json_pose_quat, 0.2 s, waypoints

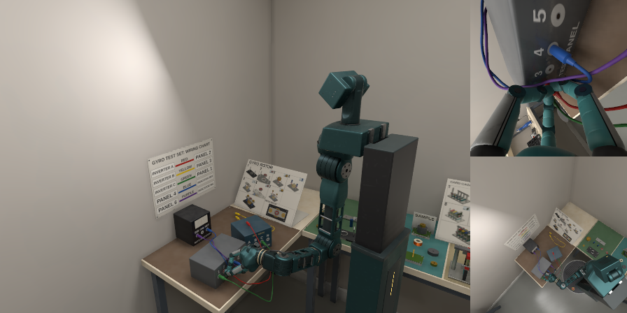R 312 358 64, 67 46 -59, -73 23 -65, 0, tips 0 1 144, 10 6 151, -10 6 150. Base. Camera -457 960 867, 72 -62 -31, -66 -75 -4
{"arm": {"position": [0.312, 0.358, 0.064], "rotation": [0.447, -0.618, 0.643, -0.074], "gripper": 0.000, "thumb": [0.000, 0.001, 0.144], "index": [0.010, 0.006, 0.151], "middle": [-0.010, 0.006, 0.150]}, "base": [0.000, 0.000, 0.000]}

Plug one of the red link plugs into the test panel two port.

{"arm": {"position": [0.311, 0.357, 0.064], "rotation": [0.445, -0.619, 0.643, -0.077], "gripper": 0.020, "thumb": [0.000, -0.018, 0.153], "index": [0.017, 0.009, 0.153], "middle": [-0.017, 0.009, 0.153]}, "base": [0.000, 0.000, 0.001]}
